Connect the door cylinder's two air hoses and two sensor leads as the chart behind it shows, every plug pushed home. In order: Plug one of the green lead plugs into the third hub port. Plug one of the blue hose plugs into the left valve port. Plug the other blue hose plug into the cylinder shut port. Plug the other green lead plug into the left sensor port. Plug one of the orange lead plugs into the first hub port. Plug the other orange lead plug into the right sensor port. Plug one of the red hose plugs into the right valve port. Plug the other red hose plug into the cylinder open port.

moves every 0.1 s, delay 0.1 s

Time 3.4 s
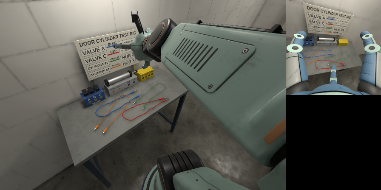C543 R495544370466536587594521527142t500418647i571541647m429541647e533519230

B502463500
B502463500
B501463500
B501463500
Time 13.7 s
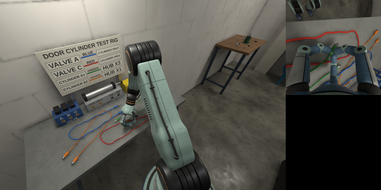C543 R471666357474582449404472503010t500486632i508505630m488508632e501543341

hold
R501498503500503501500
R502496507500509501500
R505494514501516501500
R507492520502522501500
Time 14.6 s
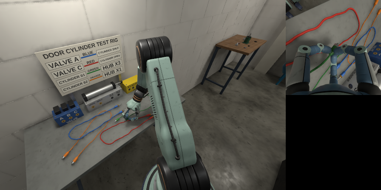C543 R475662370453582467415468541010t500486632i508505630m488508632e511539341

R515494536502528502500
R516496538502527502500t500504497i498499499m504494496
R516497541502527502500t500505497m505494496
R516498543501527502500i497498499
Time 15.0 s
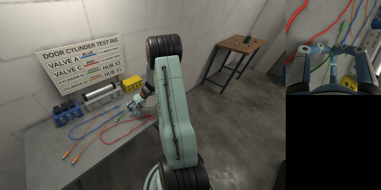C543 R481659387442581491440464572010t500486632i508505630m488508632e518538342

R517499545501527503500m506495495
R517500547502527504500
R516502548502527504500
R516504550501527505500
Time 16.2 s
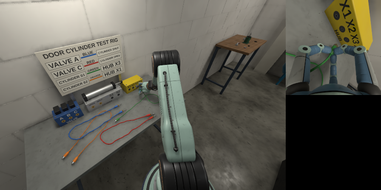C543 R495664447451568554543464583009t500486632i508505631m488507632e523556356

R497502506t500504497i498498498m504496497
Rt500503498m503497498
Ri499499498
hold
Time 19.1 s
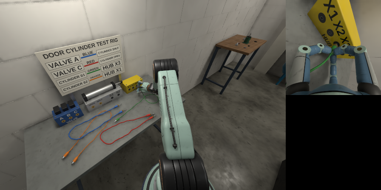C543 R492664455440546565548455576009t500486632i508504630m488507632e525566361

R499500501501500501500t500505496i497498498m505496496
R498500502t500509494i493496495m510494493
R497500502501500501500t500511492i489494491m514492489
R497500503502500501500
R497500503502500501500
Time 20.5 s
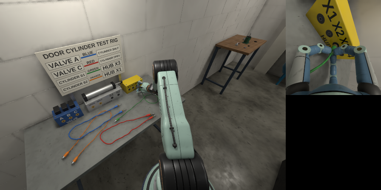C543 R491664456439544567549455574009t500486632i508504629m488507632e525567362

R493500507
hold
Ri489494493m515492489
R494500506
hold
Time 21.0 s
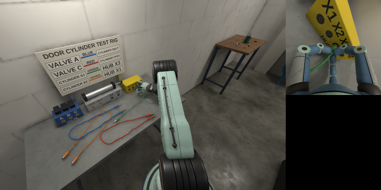C543 R490664457439544566549455574009t500485631i508504628m487506632e524568362

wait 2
R493500507
R493500508
R492500508
R492500508
R493500507
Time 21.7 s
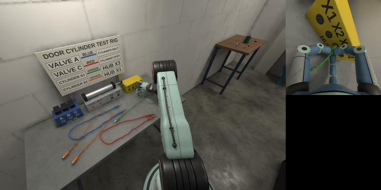C543 R489664457439544566549455575009t500485632i508504628m487506632e524568362

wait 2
Rt500512493
Rt500506497i495498497m508496495
R495499505t500499500i499500500m501500500
R496499504t500497500i502501500m498501500
R497500502t500495500i504503501m496502500
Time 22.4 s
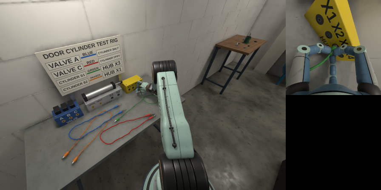C543 R489664457439544566549455574009t500484632i507503628m487506632e524568362

R500500499t500494500i508505502m495504500
R503498496t500496500i508505503m495504500
R505494495t500499501i507504503
R505490494i505503503m499501501
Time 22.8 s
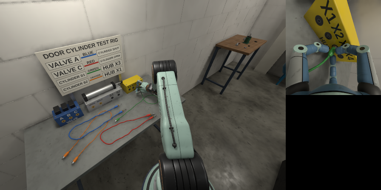C543 R490664457439543567549454574022t500478631i513507629m482509632e524568362

R507484490
R510479488
R509482487497503501500m501500500
R507487486493506501500
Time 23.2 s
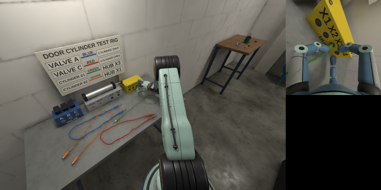C543 R493657453439543567549454574027t500479633i518510632m481510633e526561358

R503491482487510502500
R500494478483514503500
R496496474481517503500
R491497471480518503500
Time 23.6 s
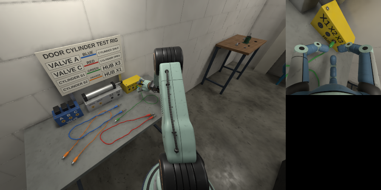C543 R495653445448553567562469573026t500479633i518510632m481511633e524549352

R486499468480519503500
R482500466480520502500
R478502465481520499500
R476504466483519495500
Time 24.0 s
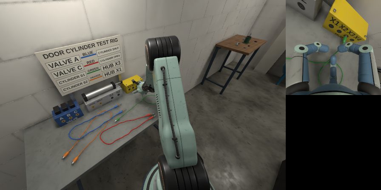C543 R490653431463570561582493557026t500479633i518510632m481511633e515538342

R478504472486517488500
R482503478489515481500
R477504475492516483500
R470505468494520488500
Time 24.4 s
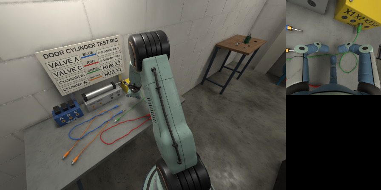C543 R482655419491585551593488536026t500479633i518510632m481511633e504534333

R465506464496524492500
R463508461498526495500
R464509462501526495500
R465508464503526495500
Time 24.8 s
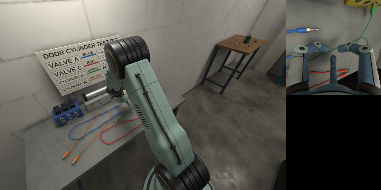C543 R468657403519588544597478503026t500479633i518510632m481511633e489537328

R469508467505525495500
R476507473506522495500
R483506480504514497500
R489505486501505498500
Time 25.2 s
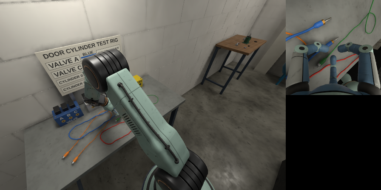C543 R456661388540583538590472466026t500479633i518510632m481511633e474545324

R495502493500501499500
hold
hold
hold
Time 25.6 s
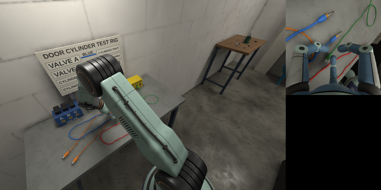C543 R452662384543582538588471461026t500479633i518510632m481511633e471547322

hold
R503504504
R507507508500499500500
R512512513500498500500
R515515516500497500500
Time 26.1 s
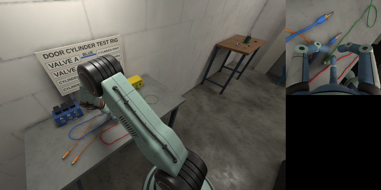C543 R454663386543582538588471462026t500479633i518510632m481511633e471548324

R515516516
R511515513500498500500
R504512509
R499509505
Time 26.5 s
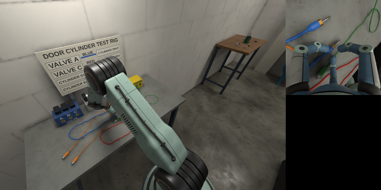C543 R460670392542582539589471465026t500479633i518510632m481511633e473551329

R497506504
R497504504
R499503502
R500503501
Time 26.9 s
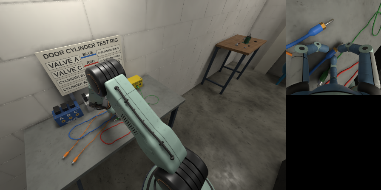C543 R459673394542582539589471465026t500479633i518510632m482512633e472554331

hold
Rm499498500
hold
Rm499497500
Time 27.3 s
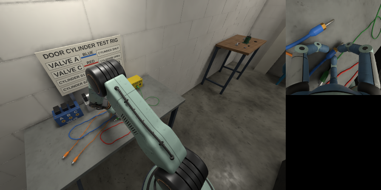C543 R459673395542582539589471465026t500479632i518510632m482512633e472554331

hold
hold
Rt500499501
Rm498496500
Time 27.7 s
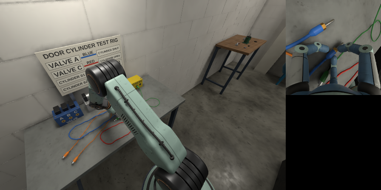C543 R459673395542582539589471465026t500479632i518510632m482512632e472554331

R500502500
R501502498
R502502497t500505500i496498500m503496500
R501502497m503497500
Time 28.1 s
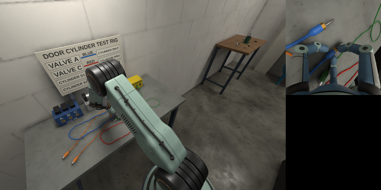C543 R459673394542582539589471465026t500478633i518510632m482511632e472554331

Rt500505500i496498500m503498501
R500502500t500504500i496498500m503498501
Rt500504500i496498500m503497501
Rt500502499i496498500m501498500
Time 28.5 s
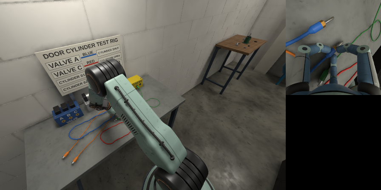C543 R459673393542582539589471465016t500484633i514508632m487509632e472554330

Rt500500499i499500499
R500501500t500503498i497498498m503496497
R500498500t500504498i495497497m505496497
R500494501m505496497
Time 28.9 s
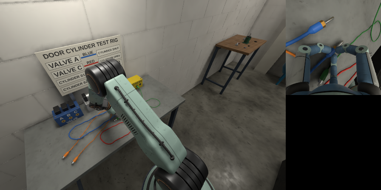C543 R459673393542582539589471465013t500485633i512507632m488509633e472554330

R500490501t500504497
R500486500t500505497m505495496
R500485500
R500488500
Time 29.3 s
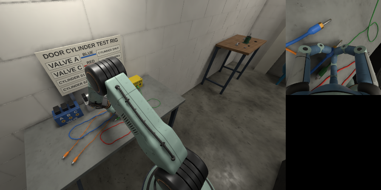C543 R459669394542582539589471465010t500486633i508505630m488509633e473551329

R500493500
hold
hold
R496498497500497500500
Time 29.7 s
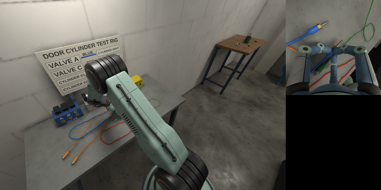C543 R459666394542582539589471465010t500486633i508505630m488509633e474549328

R491495494501492499500
R483492488502485499500
R474490483502480499500
R468490478502477499500
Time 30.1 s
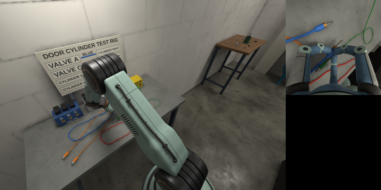C543 R455664391537581545593471476010t500486633i508505630m488509633e473546324

R465491474501475499500
R463493471501475499500i497498498m506494495
R462494471501476499500t500506496m507494495
R460496471501476500500i496498498
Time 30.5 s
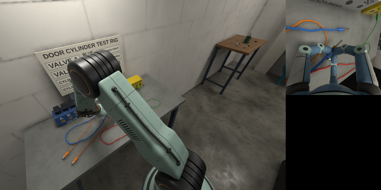C543 R439660380520579558595469510010t500486633i508505630m488509633e471541314

R460498471500477500500i497499499
R460499470500477500500
R460500471500477501500i498499500m507493494
R459501473500478502500
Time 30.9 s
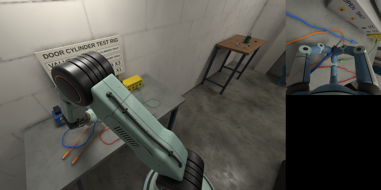C543 R421658367499578562585468542009t500486633i507504629m489509633e468539306

R457502475501478501500
R457504477501479501500
R457506479501479502500
R458508485501480501500
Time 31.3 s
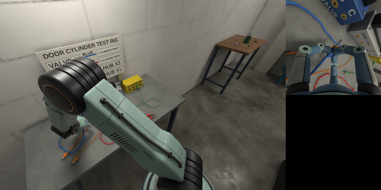C543 R402659355477577560567468567009t500486633i507504629m489509633e464540301

R460510490501481501500
R465510497501485502500
R473509502501489502500
R482507504
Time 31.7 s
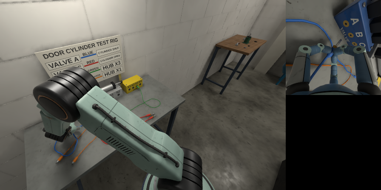C543 R384663350461576553546467582009t500486633i507504629m489509633e459546301

R490504505t500507495i499500500m506492494
R496503503500500501500t500505496i501502501m504493495
hold
R500500500
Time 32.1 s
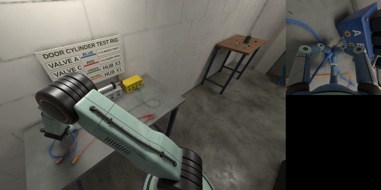C543 R378665351458575551543467584009t500486633i507504629m489509633e457550303

hold
hold
hold
hold
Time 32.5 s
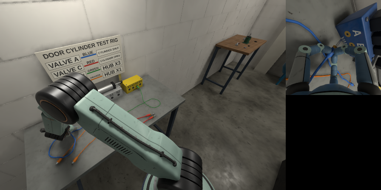C543 R378665351457575551543467584010t500486633i508505630m489509633e457550303

R498499502500498500500
R495498504499497499500
R492498507498496498500
R490498509497495497500
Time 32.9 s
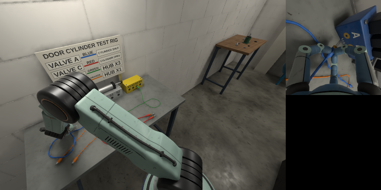C543 R377665352457576549540467586010t500486633i508505630m489509633e457550303

R491498510497496498500
R491498509498497499500i500499501m503492496
R493499507
R495500505
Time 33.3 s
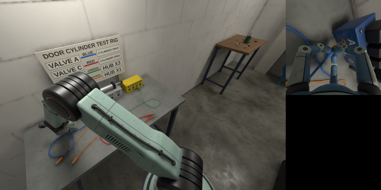C543 R373664356456578544534469589010t500485633i508505630m489509633e457552306

R496499504
R496500504t500507496i499499500m506494495
Ri498499499m507494494
Rt500508495i498498499m508494494
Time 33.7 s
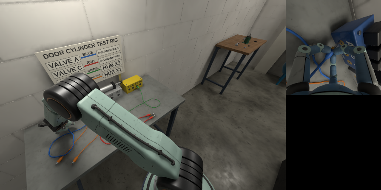C543 R372664357456578544534469589010t500485633i508504630m487507633e456553307

hold
Ri499499500
hold
R500500500
R501500499
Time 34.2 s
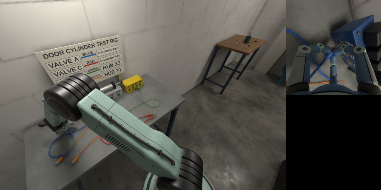C543 R371664358456578544534469589010t500485633i507504630m487507633e456553307

R503501497
R505500495t500506496i501500501m505494496
R504499496
R503500497
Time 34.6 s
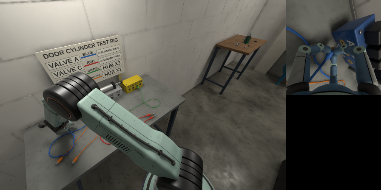C543 R373664356456578544534469589010t500485633i508504630m488508633e457552306

hold
hold
hold
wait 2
R499500500500502500500
